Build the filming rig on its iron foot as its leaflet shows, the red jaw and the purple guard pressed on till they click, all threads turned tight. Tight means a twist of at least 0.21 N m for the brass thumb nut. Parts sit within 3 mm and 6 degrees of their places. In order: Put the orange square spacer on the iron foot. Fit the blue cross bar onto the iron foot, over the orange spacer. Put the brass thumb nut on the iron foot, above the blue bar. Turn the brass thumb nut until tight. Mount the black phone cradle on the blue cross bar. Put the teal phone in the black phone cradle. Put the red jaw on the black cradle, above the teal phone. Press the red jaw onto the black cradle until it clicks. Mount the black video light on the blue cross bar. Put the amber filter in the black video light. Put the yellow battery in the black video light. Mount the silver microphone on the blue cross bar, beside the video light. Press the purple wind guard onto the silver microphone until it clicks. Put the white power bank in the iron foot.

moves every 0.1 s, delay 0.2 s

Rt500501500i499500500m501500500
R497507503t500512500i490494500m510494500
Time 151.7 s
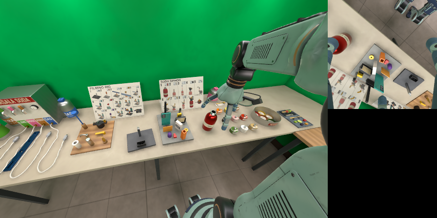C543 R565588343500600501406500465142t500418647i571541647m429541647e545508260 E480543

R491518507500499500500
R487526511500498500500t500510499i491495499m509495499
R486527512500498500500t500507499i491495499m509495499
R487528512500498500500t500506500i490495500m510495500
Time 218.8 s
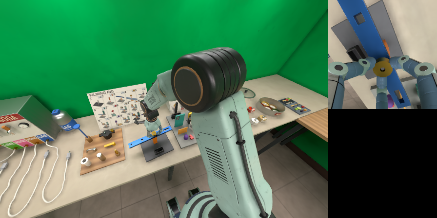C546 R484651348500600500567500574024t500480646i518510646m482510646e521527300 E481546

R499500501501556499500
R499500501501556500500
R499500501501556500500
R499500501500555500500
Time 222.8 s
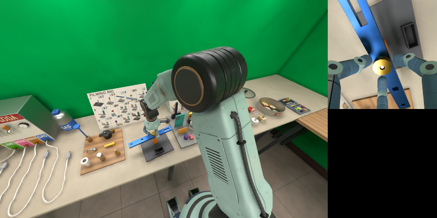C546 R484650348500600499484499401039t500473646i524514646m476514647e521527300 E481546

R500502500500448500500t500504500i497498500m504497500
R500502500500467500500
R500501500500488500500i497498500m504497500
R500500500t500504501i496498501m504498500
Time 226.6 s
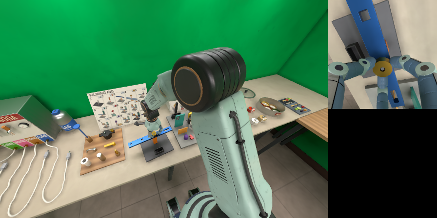C546 R484652348500600500558500582025t500480646i519511646m483510646e521527300 E481546

R499500500500556500500
R499499500500556499500
R499499500501556499500
R499500500501556500500
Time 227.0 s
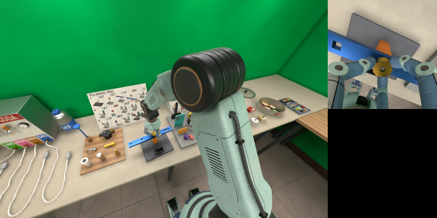C546 R484652348500600500600500501025t500480646i518511646m483510646e521527300 E481546

R499500500501552500500t500511495i487491493m512490493
R499499500500533500500t500504499i495497498m504496498
Rt500499500i501501500m499501500
Rt500497500i502502500m497501500
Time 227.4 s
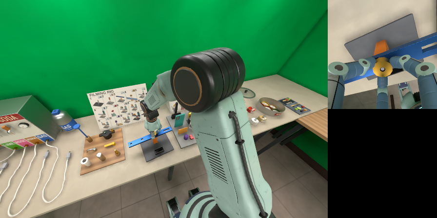C546 R484652348500600500580500439025t500480646i519511646m483510646e521527300 E481546

R500500500t500495500i503502500m496502500
hold
Rt500498500
Rt500499500m497501500
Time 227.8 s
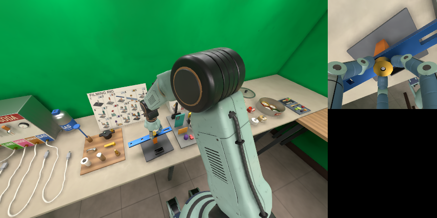C546 R484651348500600500577500436033t500476646i522513646m480512646e521527300 E481546

R500500500500497500500t500499500
R500499500500478500500t500498500
R500497500500458500500i501500500
R500498500500449500500
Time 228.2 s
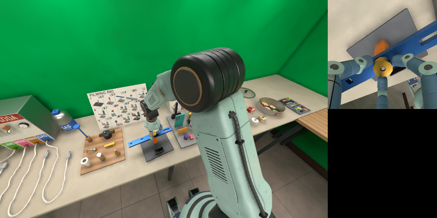C546 R484651348500600500589500454037t500473646i523513647m477513646e521527300 E481546

R500499500499448500500
R501500500499448500500
R501500500500447501500
R500500500500447501500
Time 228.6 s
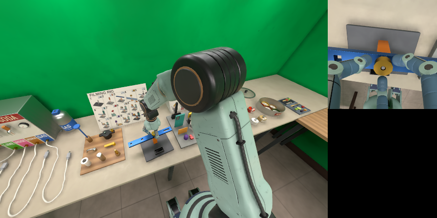C546 R484651348500600500595500530038t500472646i524513647m477514646e521527300 E481546

R500500500499448500500
R500500500499447500500
R500500501499447500500
R500500501500447500500
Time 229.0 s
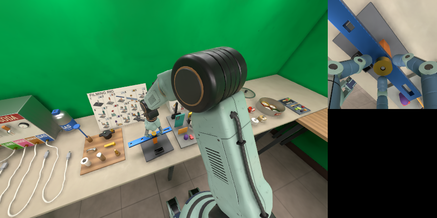C546 R484651348500600500554500584038t500472646i524513647m477514646e521527300 E481546

R500500500500448501500
R500500500499447501500
R501500500499448500500
R500500500500448500500
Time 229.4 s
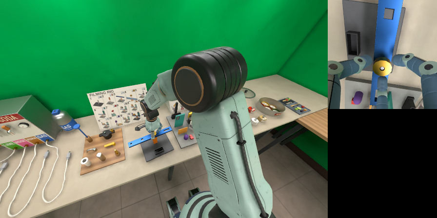C546 R484651348500600500479500598038t500472646i524513647m477514646e521527300 E481546

R500500500500447500500
R500500500499447500500
R500500500499447500500
R500500500500448501500
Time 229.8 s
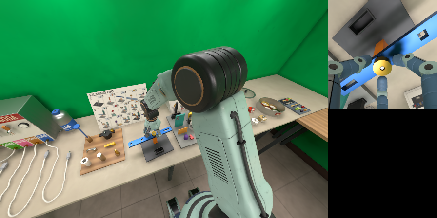C546 R484651348500600500416500554038t500472646i524513647m477514646e521527300 E481546

R499500500500448501500
R499502500499447500500
R500503500499451500500t500504500i496498500m504498500
R500502500500469500500
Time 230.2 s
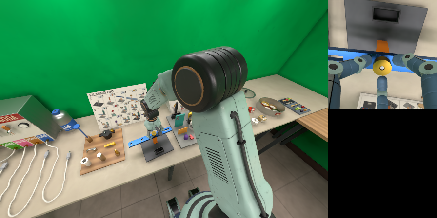C546 R484651348500600499405500469038t500473646i524513647m477513646e521527300 E481546

Rt500504500i496498500m504498500
R500500500500498500500t500504500i495498500m504498500
Rt500504500i496498500m504498500
Rt500499500i495497500m504498500
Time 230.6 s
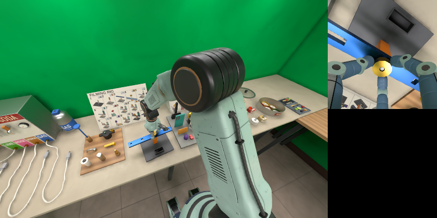C546 R484652348500600500412500452028t500477647i519511647m481511647e521527301 E481546

Rt500503499i495497498m504497498
Rt500510496i488493494m511493494
Rt500516493i482490489m517490490
Rt500516493i481490489m518490490
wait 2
R500500500501522500500t500520490i475485483m525486484
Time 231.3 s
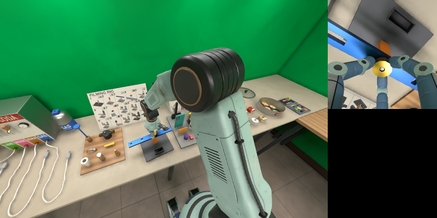C546 R484652348500600500412500452025t500479646i517510646m483510646e521527301 E481546

R500500500501543500500t500522488i473484481m526485482
R499500500500551500500m526485482
R499499500500551500500
R499499500500551499500
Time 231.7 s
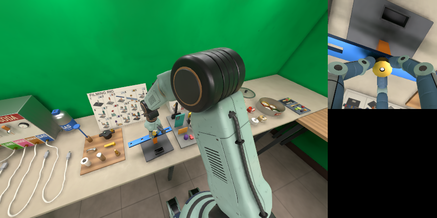C546 R484652348500600500400500491024t500479646i517510646m483509646e521527301 E481546

R499499500500551499500
R499499500501552500500
R499499500501551500500
R499499500501551500500m527487483
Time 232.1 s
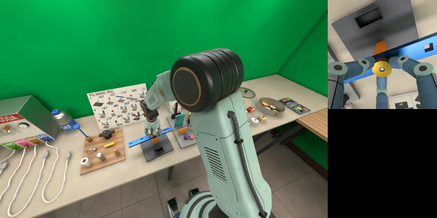C546 R484652348500600500429500570024t500479646i517510646m483509646e521527300 E481546

R499499501501551500500
R499499501501551500500
R499499501500552500500
R499499501500551500500
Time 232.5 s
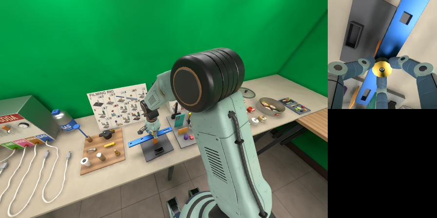C546 R484652348500600500497500600024t500479646i517510646m483509646e521527301 E481546

R499499501501551500500
R499499501501551499500
R499499501501552499500
R499500502501552500500
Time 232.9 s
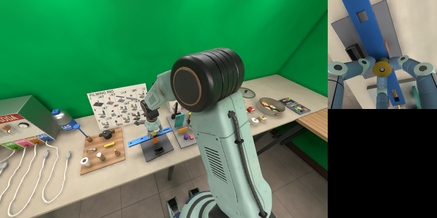C546 R484652348500600500567500574024t500479646i517509646m483511646e521527301 E481546

R500499501501548500500i472488482m525482482
R500499501500530500500t500520490i471492483m523478482
R500499501500511500500i470494483m521477482
Ri469495483m521475482
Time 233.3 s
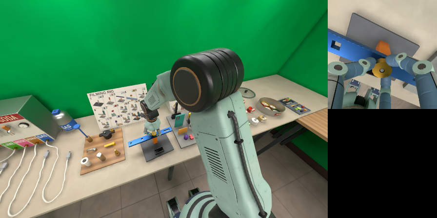C546 R484652348500600500598500522023t500480645i519503645m487515645e521527301 E481546

Ri468496483m520475482
R500499501500502500500
R500499501501514500500i468497483m520474482
R500499500501524500500
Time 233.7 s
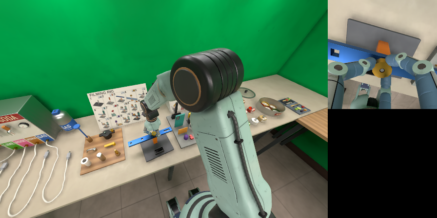C546 R484652348500600500598500518023t500480645i519504645m486515646e521527301 E481546

R500499500500518500500i468498482m520473481
R500499500500508500500i467499482m519472481
Rm519471481
Ri467500482
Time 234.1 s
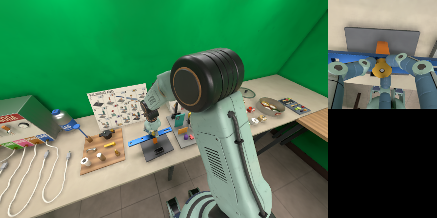C546 R484652348500600500600500494023t500480645i518504645m486515646e521527301 E481546

hold
Rt501520490i467501482m519470480
hold
R500498499
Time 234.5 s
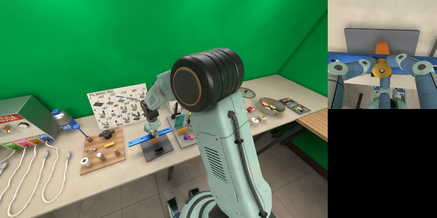C546 R484652348500600500600500494023t500481645i518505645m485514646e521527301 E481546

Rt501519490i467501482m519469480
hold
Rt501520490i467502482
hold
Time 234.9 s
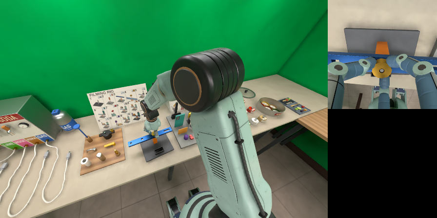C546 R484652348500600500600500494023t500480645i517506645m484513646e521527300 E481546

Rt500510496i483497492m511483492
Rt500499500i500499500m501500500
Rt500498500i502501500m499501500
R500499499t500496500i503503500m497502500
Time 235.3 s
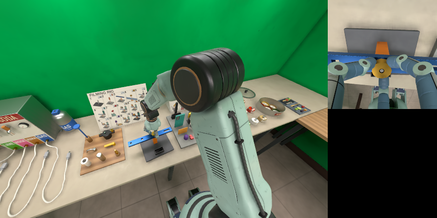C546 R484652348500600500600500494024t500480646i517506646m483513646e521527300 E481546

Rm496501500
hold
Ri501501500
hold
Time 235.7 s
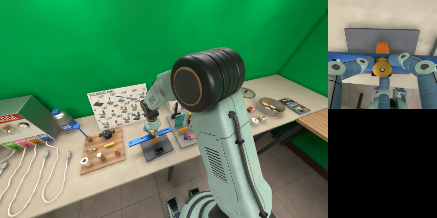C546 R484651348500600500600500493032t500476646i521508646m480515646e521527300 E481546

Ri502502500m499500500
Rt500499500i502503500m498499500
Rt500498501i502504501
Rt500498501m498499500
Rt500498501m499499500
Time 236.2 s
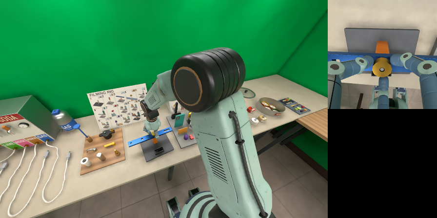C546 R484651348500600500600500493037t500474646i524512646m477515647e521527300 E481546

Ri500501500
Rt500499500i500501500
R500501501
hold
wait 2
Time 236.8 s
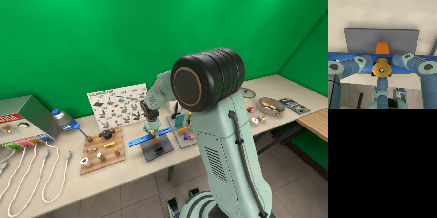C546 R484652348500600500600500493038t500473647i524513647m477514647e521527301 E481546

R500485500
R497472501
R485474507500501500500
R469486515
R456500518500501500500
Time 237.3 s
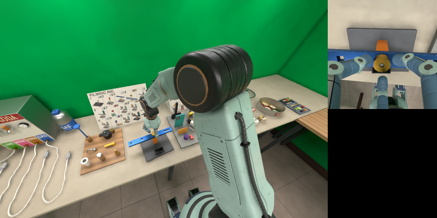C546 R483644349500600501600500493038t500473647i524513647m477514647e522525298 E481546

R449511516500502500500
R448515504500502500500
R449515492
R455513485501501500500
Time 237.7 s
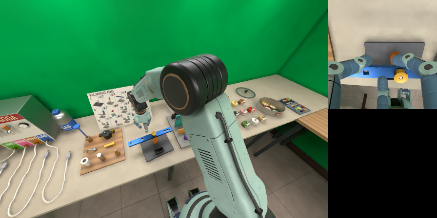C546 R461646355501600500599499490038t500473647i524513647m477514647e510535303 E481546

R464511484
R478511489500501501500
R489512495
R496513498
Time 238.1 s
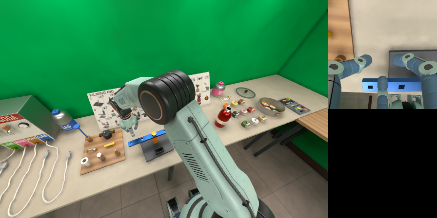C546 R446650349501600500599499489038t500472647i524513647m477514647e501541303 E481546

R499513499
R500509499
hold
hold
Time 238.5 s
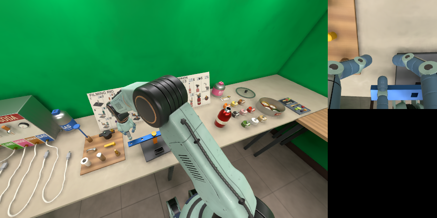C546 R444656348500600500599500488038t500472647i524513647m477514647e499544304 E481546

R501499498
R502500495
R503500494
R503500494m499500500
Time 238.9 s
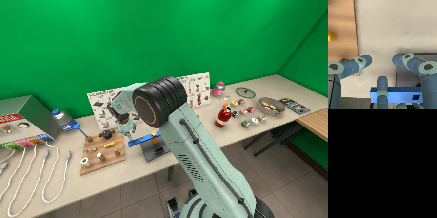C546 R444656347500600500599500488038t500472647i524513647m477514647e499543304 E481546

R503500494
R503501494m496502501
R503501493m494503502
R503501493m492505503
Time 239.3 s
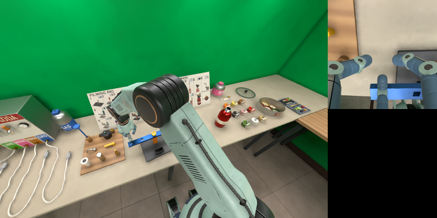C546 R445656345500600500599500489035t500472647i524513647m481511645e500541302 E481546

R502501495m490506503
Rm487507504
R500503502m486508504
R498503507m484509504
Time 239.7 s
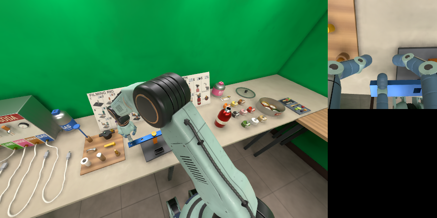C546 R446655344500600500599500489033t500472647i524513647m484510644e500540302 E481546

R498503505m485509504
Rm487508503
hold
R501503499m490506503
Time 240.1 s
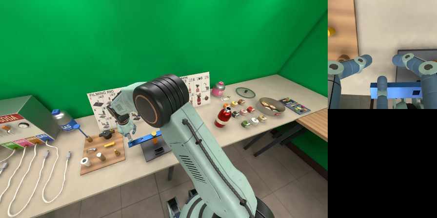C546 R445655346500600500599500489039t500473647i524513647m475514646e500542303 E481546

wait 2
R506492502501494500500t500502500i498499500m498501502
R512482507500486500500t500506498i492496497m507496498
R521481515500474501500t500514495i482490492m520489491
R529486522500463501500t500520491i475486486m529484484
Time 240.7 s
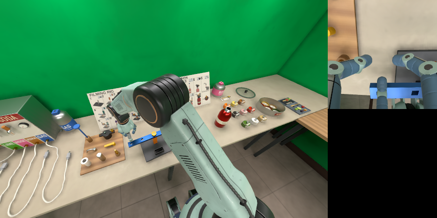C546 R447652347500600500600500498037t500475646i521512646m474515648e502540303 E481546

R533490525500458500500t500496502i506503503m497502502
R533490526500457500500i514508507
R533490525500457500500
R534490525500457500500m494504502
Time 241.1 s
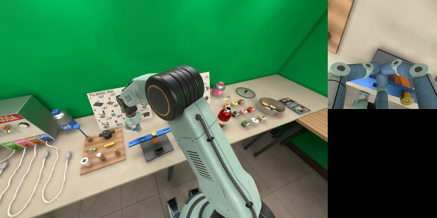C546 R460646358500600500584500554021t500480645i515508644m484509645e510536305 E481546

R534490525499457500500
R533490525499457500500
R533490525500457500500
R533490525500457500500
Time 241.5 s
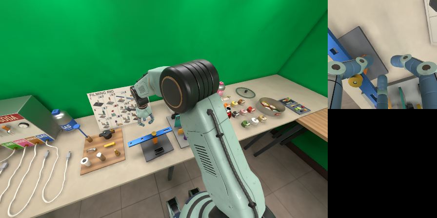C546 R473643367499600500542501591033t500475647i521512647m479512647e517534308 E481546

R533490524500457500500
R533490525500456500500
R533491525500457500500
R533491525500457500500
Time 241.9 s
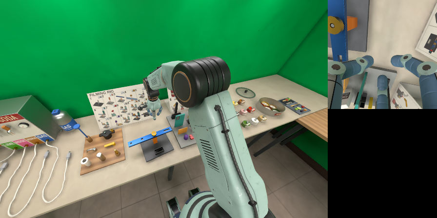C546 R488638378499600500479500598033t500475647i521512647m478513647e524534312 E481546

R533490525500457500500
R533490525500457500500
R533490525500457500500
R533491524500457500500
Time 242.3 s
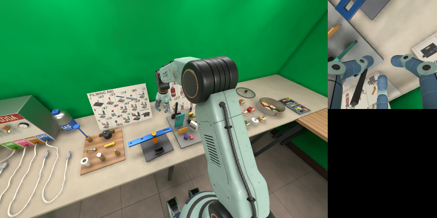C546 R502634389499600500424500565033t500475647i521512647m478513647e530536316 E481546

R533491525500457500500
R532490525500458500500
R530491522500461500500
R525493518501467500500
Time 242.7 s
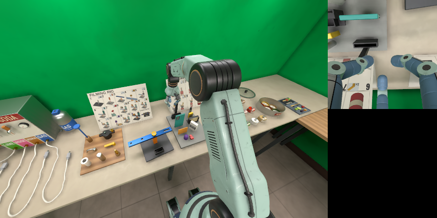C546 R518629402499600499400499499033t500475647i521512647m478513647e536541322 E481546

R515496511501480500500
hold
hold
hold
